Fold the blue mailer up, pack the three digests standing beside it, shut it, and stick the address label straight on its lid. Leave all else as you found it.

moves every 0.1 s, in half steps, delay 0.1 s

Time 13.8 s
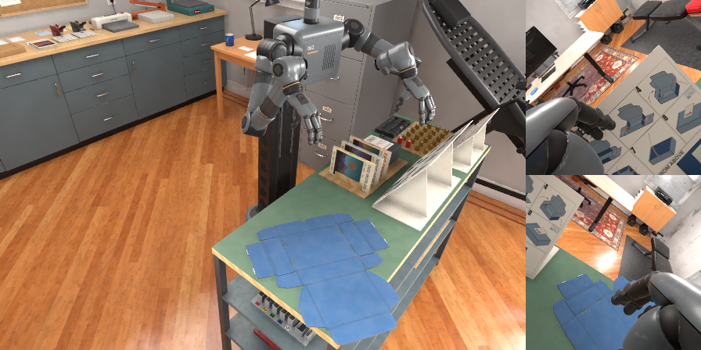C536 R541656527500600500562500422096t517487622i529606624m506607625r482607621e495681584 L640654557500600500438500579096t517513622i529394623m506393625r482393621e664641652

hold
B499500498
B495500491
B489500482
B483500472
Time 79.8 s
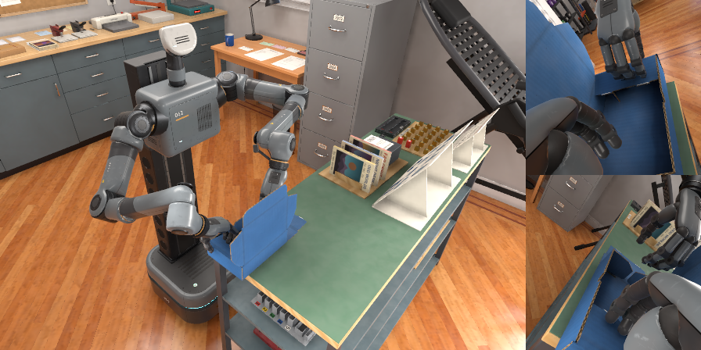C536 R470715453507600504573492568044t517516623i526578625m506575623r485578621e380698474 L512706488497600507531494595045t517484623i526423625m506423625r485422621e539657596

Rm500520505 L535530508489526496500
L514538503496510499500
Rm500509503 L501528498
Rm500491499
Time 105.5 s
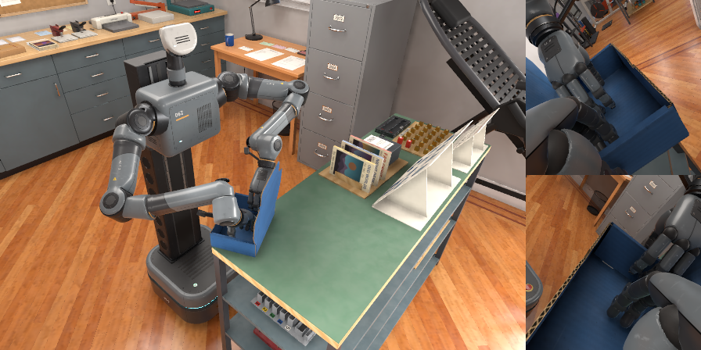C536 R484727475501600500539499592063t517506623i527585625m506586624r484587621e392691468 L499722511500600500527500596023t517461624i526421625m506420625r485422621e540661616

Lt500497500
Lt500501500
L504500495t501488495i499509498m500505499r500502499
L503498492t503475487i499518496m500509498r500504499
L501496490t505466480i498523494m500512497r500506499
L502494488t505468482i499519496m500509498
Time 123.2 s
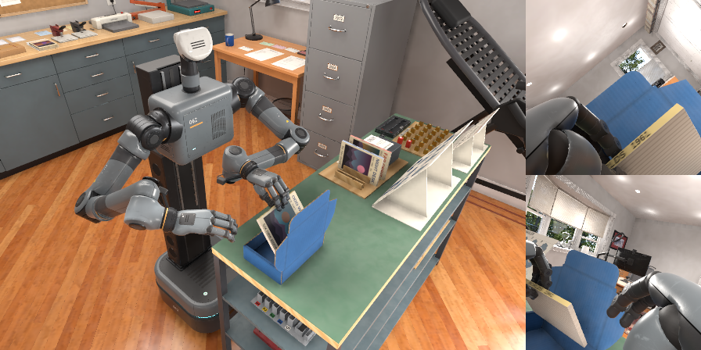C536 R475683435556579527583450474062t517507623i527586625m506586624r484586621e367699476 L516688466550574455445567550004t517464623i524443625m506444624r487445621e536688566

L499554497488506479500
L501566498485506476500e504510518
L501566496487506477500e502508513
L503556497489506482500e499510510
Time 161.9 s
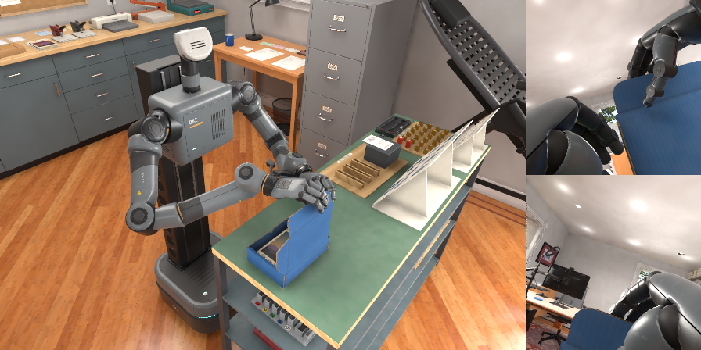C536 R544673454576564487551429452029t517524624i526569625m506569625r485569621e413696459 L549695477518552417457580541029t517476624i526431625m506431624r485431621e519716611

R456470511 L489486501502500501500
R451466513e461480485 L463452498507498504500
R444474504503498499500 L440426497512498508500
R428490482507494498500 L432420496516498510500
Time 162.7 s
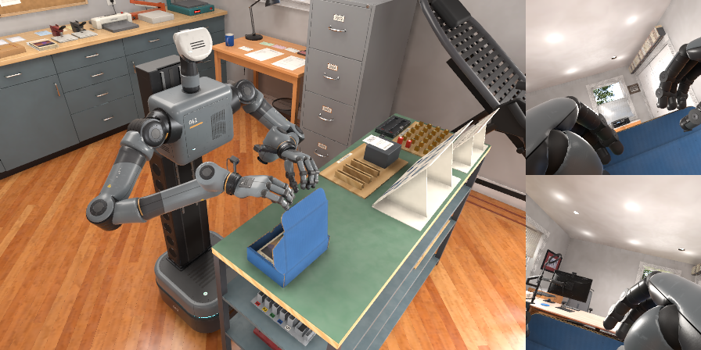C536 R514668448579561499552432449029t517524624i526569625m506569625r485570621e380688460 L531671471513567427447567552029t517476624i526431625m506431624r485431621e537701594

R434534452511488493500 L490454412514500513500e511450386
R447548444511488491500 L495458403513500513500e502446389
R459562440511488491500 L498470404511500510500e493448403
R466570438511486491500 L502496412508500509500e483462425
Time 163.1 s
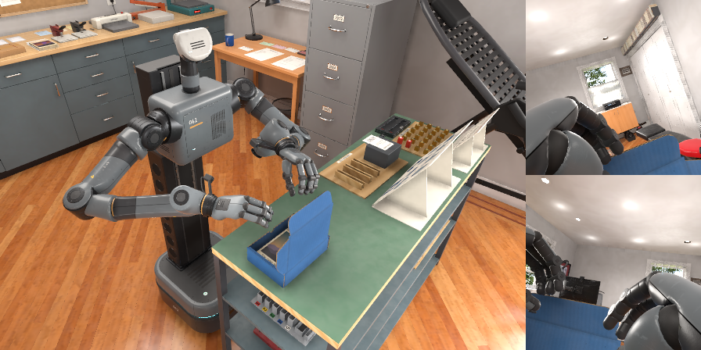C536 R503676439582557510553433448029t517524624i526569625m506569625r485569621e367685465 L529663454507574433442557558029t517476624i526431625m506431624r485431621e538692575

R470572439510486489500 L503520427504498506500e481482449
R470572439510488489500 L505532449
R473562449510490491500 L506534464
R486532472 L505534474
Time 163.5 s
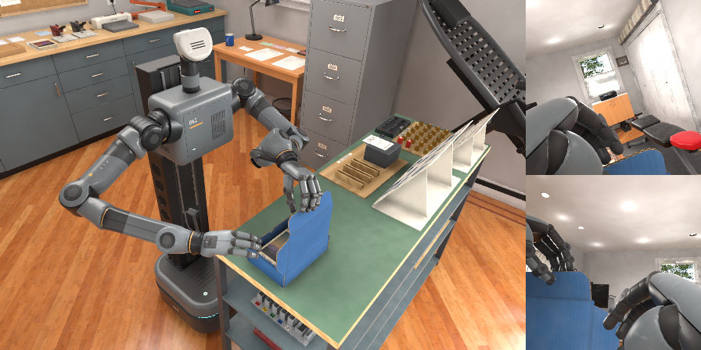C536 R496693425585548523552433448029t517524624i526569625m506569625r485569621e364682466 L529668439505577436440553559029t517476624i526431625m506431624r485431621e534687562

L504526482
L503514492
hold
hold
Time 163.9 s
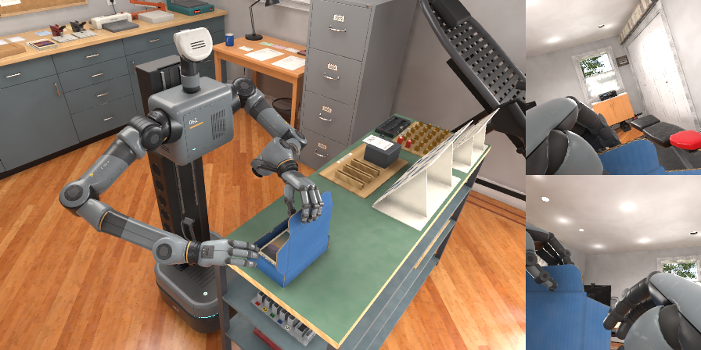C536 R495694424585547524552433448029t517524624i526569625m506569625r485569621e365682466 L529672437505577436439553559029t517476624i526431625m506431624r485431621e533688561

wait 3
R501500503500498500500 L499498502
L497496503
hold
hold
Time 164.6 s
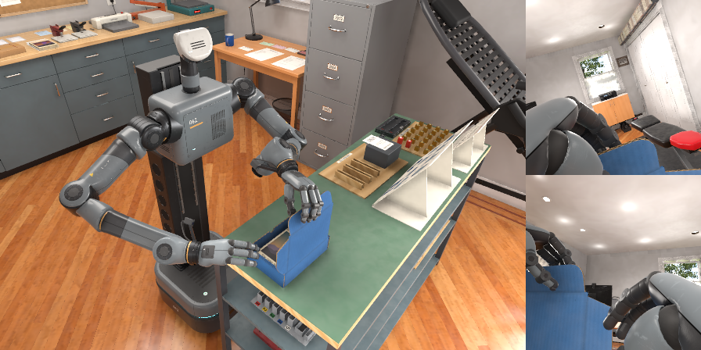C536 R496694424585547525553433448029t517524624i526569625m506569625r485569621e365682465 L529672437505576436439554559029t517476624i526431625m506431624r485431621e533688561

L500500500501500503500t499498500i500502500r500501500
L503498499508502509500t499494500i499506500m500504501r500505500
L503496497516502516500i499506500
L503494497519502519500t500494499i499507499m500505500r500506500
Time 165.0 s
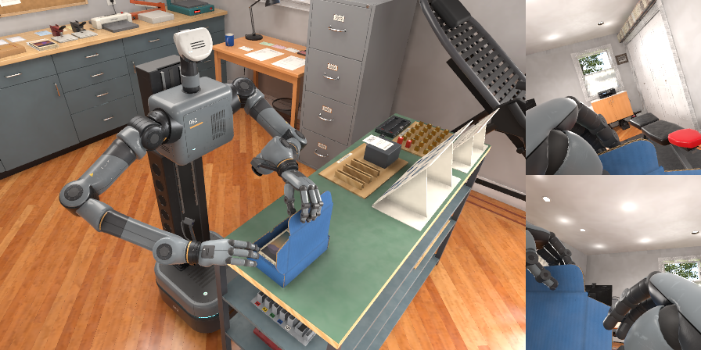C536 R496694424584548525553433448029t517524624i526569625m506569625r485569621e365682465 L529671437501579439438549561023t517473624i525434625m506432625r486433621e533686559

L503494499519500519500t500494500i499507500m500506500r500506500
L503494499519500519500t500495500i499506500m500506500r500506500
L503494499520502517500t500496500i500505500m500506500r501506500
L503496499513502511500t500495500i499507500m500506500r501506500
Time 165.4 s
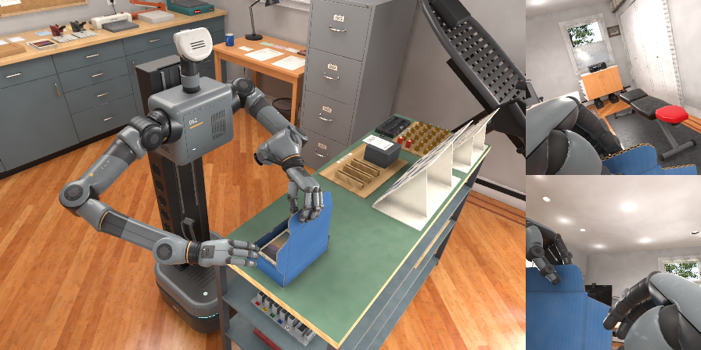C536 R495694424584548525553433448029t517524624i526569625m506569625r485569621e365682465 L530671437490586449433532567011t517467624i525441625m506438625r486440621e533682556

Lt500495500i499506500m500506500r501506500
Lt500495500m500506500r500505500
Lt500498499m500501499r500505500
Lt502485494i499510495m500503497r500503499
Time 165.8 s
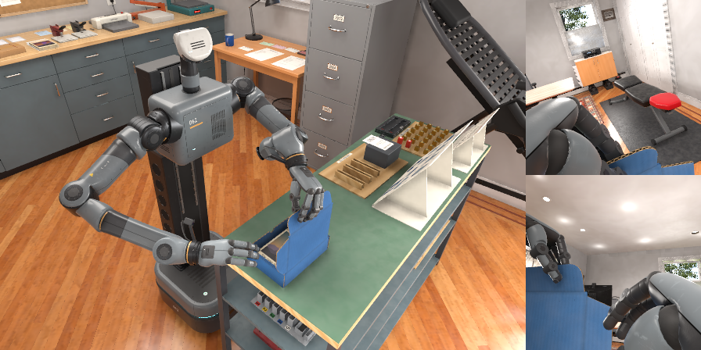C536 R495694424584548525553433448029t517524624i526569625m506569625r485569621e365682465 L530670437486588454432525569001t516463624i524446626m506445625r487446622e532680554

R503500499 Lt504471487i499518492m500507496r500505498
R515500486501498496500 Lt506462480i498522489m500510495r501507497
R530502474502494494500 L499500502496500499500i498522489
R536504468503494492500 L502504501487500489500i498523488
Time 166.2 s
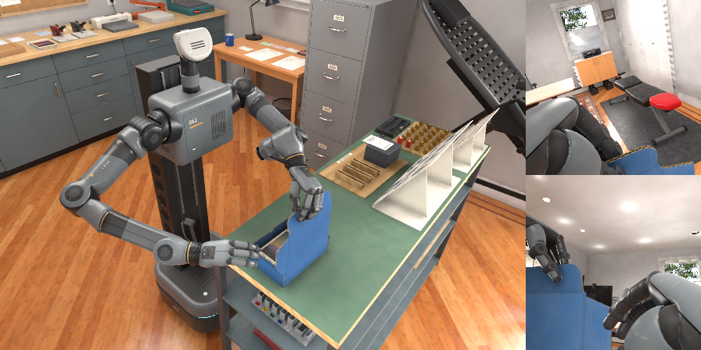C536 R498694422585546526552432448029t517524624i526569625m506569625r485569621e369682463 L529670437486588454432525569000t516461623i524448625m506447624r487448622e532680554

R536504468503494492500 L502508501478498478500e507526528
R536504468504494493500 L498510506475498475500
R537504466505494491500 L496514507473500474500
R537506466503494492500 L496516507473500474500
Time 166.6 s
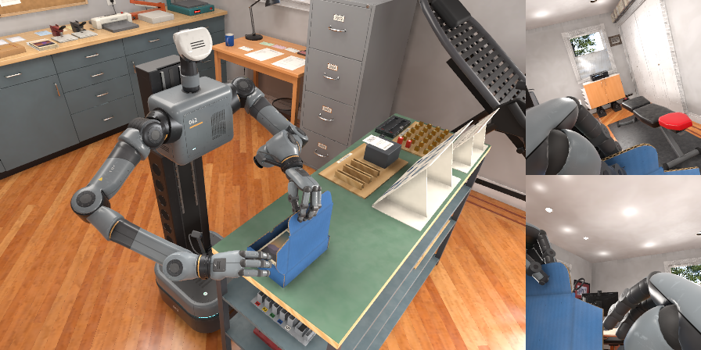C536 R505694416586541531551431449029t517524624i526569625m506569625r485569621e377682458 L529671437498582442436543564000t516460623i524447625m506447624r487448621e533685559

R536506468503494492500 L495516509474500472500
R537504470503494492500 L493518508472498471500
R537504479502494494500 L496520507471498473500
R535502495501496496500 L496522507473500474500t505467482i498526487m500509495r500506497e484540528
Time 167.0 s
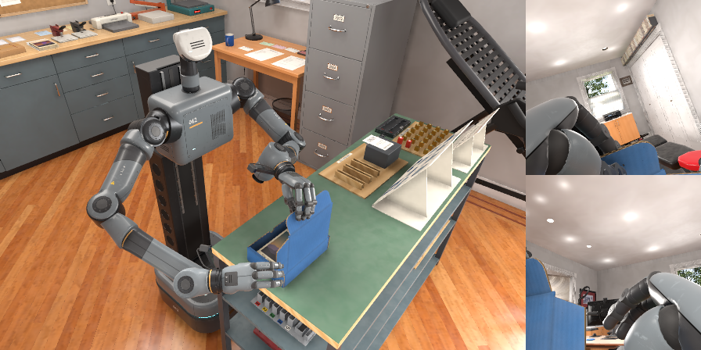C536 R513695410586535536550429450029t517524624i526569625m506569625r485569621e390684454 L528672438513567427448568552000t517459623i524446625m506447624r487449621e532694565

R536502512 L497524508474500472500e484536528
R535502527 L497524508474500472500e479536525
R532502532 L498526506475500475500e478532520
R519502519 L501522503484500484500
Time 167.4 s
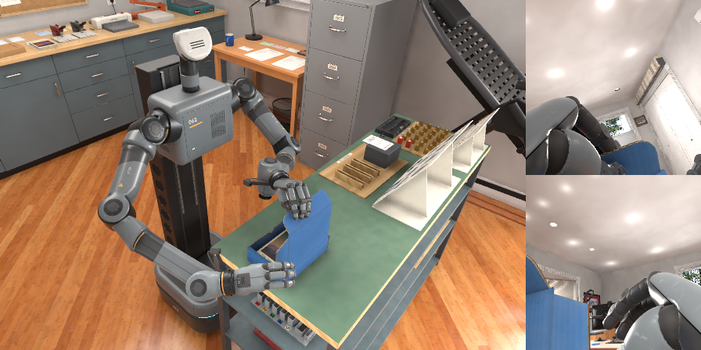C536 R521695413586533538549428451029t517524624i526569625m506569625r485569621e397686454 L526673440526543414466588534000t517459622i524446626m506447624r487449621e527703572

hold
hold
hold
R475500504503498499500
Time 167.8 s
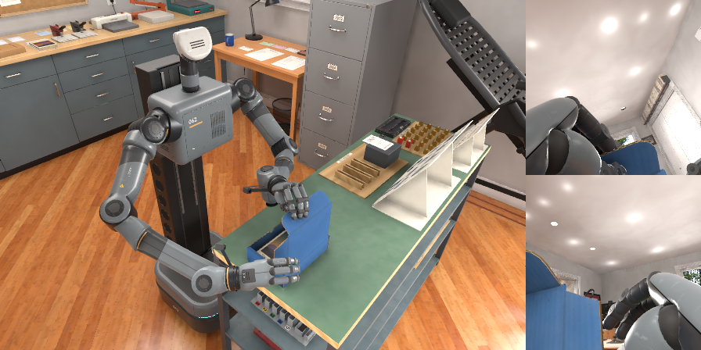C536 R522695414586533538549428451028t516525624i526569625m506569625r485569621e397687454 L526674440528538412471591529000t517459622i524445626m506447624r487448621e527704573

R450500511503496499500t501500499
R443500525498498499500
R454502542496502501500
R474504557489508501500
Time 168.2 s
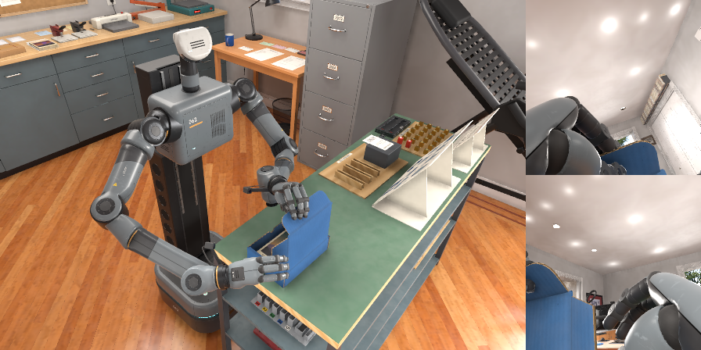C536 R512695418586533539549428452026t516527623i526569625m506569625r485569621e385686457 L526674440528538412471591529000t517459622i524445626m506447624r487448621e527704573

R491504564482514502500t501496501 Lt504468483i498528486m500510494
R503504560478520503500
R511502548476526502500t502495502
R518502540475528504500t500499501
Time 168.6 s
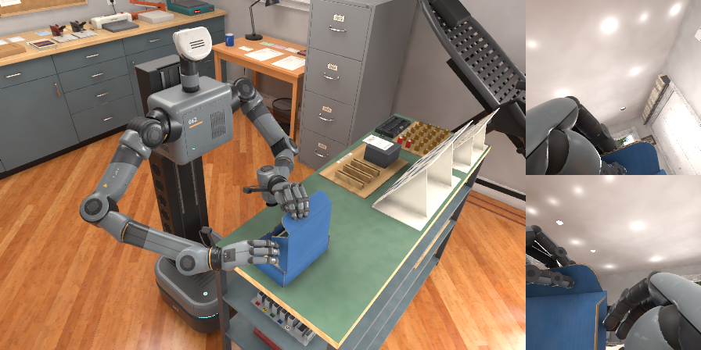C536 R510696429589538526546423455029t517525623i526570625m506569625r485569621e378694464 L526674440528538412471591529000t517459622i524446626m506447624r487448621e527704573

R521502530477528507500
R521502524477528507500
R523504520477530507500
R526506517478532508500
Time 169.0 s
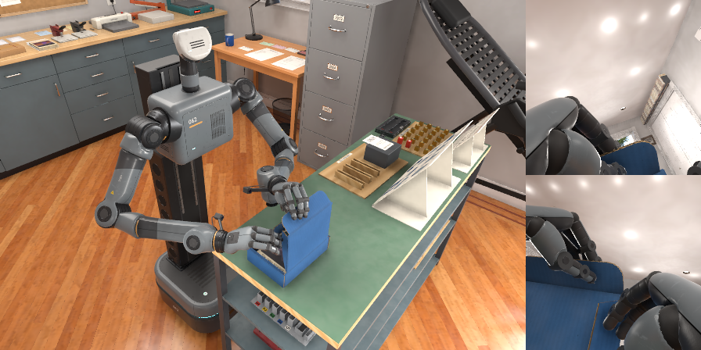C536 R513695435590544496539416462029t517524624i525568625m506569625r485569621e384715485 L526674440528538412471591529000t517459622i524446626m506447624r487448621e527704573

R527504513480532508500t500501500
R528504511480532508500
R528506511482532509500i500501500 Lt505469484r501507496
R530508510482532509500
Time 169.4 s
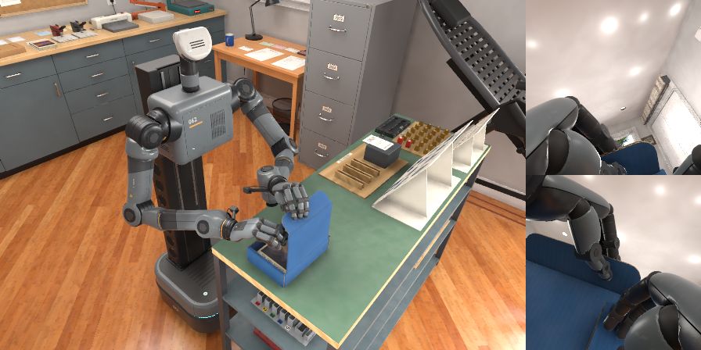C536 R517695437583545468535413466028t517524624i525568625m506569625r485569621e400726506 L526674440528538412471591529000t517459622i524446626m506446624r487448621e527704572

R525506508485528508500e578512588
R493504502497506503500e493502508
R455502495511484499500i500502500
R441500488520476498500 L502512494
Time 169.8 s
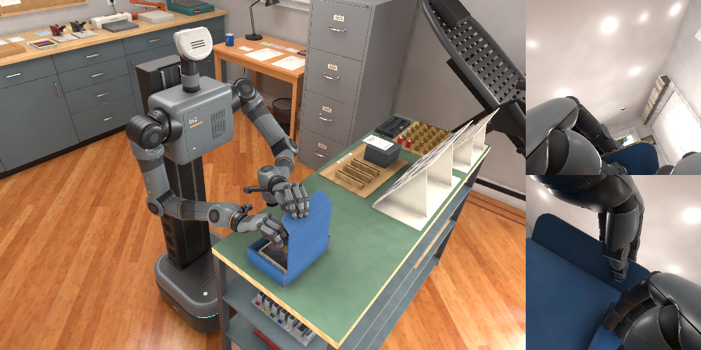C536 R517695438577546456534412467028t517525624i525568624m506569625r485569621e400727509 L527674441528537411471591529000t517459622i524446626m506447624r487448621e527704572

R446500486522474499500 L501512496500498500500
R455500483521474501500 L501518496494498494500
R460496480523478501500 L501524496487498487500
R468486483519490506500i500499500 L501530498484498484500
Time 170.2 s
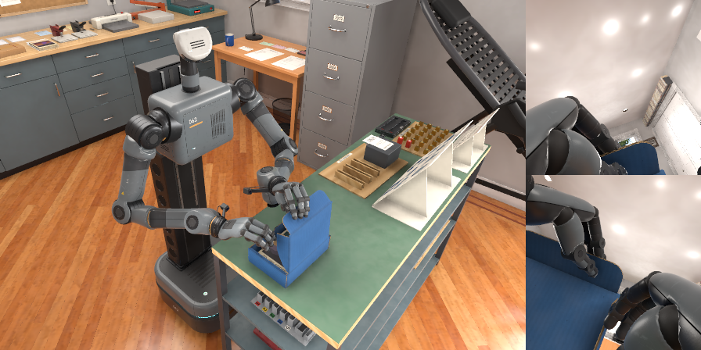C536 R505696436583551479541417461029t517525624i526570624m506569625r485569621e378716491 L526675441530533411474593525000t517459623i524446626m506447623r487448621e526704573

R479476489513500513500 L501534498483498482500
R484474490509504516500 L501540496483498482500
R485474489509504518500 L504542495486500485500
R483474488509504516500 L504534493492502491500
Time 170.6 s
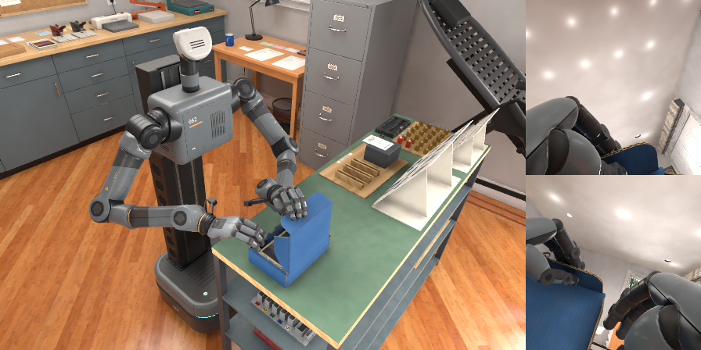C536 R500691435579559485547425454028t517525624i526569624m506569625r485569621e372709484 L525677441535517408486598513000t517459622i524446626m506446624r487446621e528703573

R485476489509504516500 L505522491502500501500
R492486493 L507504492516500514500
R499496496503502503500 L508490490527500526500
L510484491530500531500e470526496
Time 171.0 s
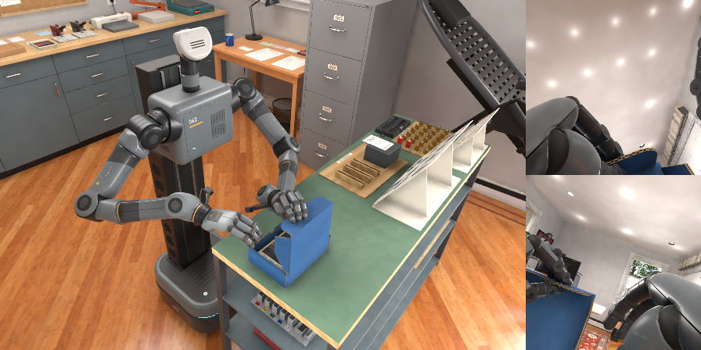C536 R496687433572568487553433448028t517525624i526569624m506569625r485569621e367699476 L526678441534520408485598515000t516460623i524448625m506446623r487446622e526705573

R501500498 L510482491529502533500e479512489
L510482491529502533500e492496480
L508486490528500529500
L504494493520500517500
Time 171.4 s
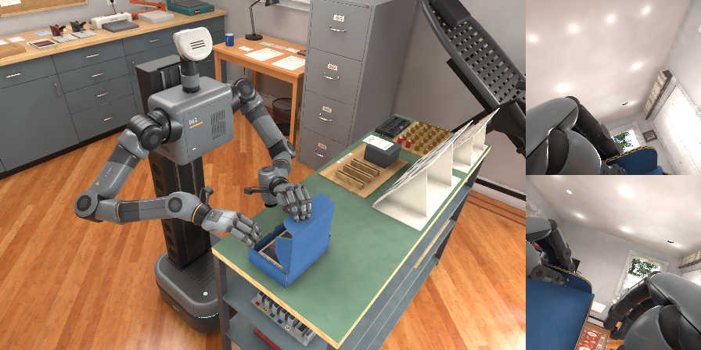C536 R496687433572568487553433448028t517525624i526569624m506569625r485569621e367699476 L528674439526545415463586535000t516461623i524448625m506447623r487447621e524704570

hold
Lt506467483i498525487m500509496r500507497
hold
hold
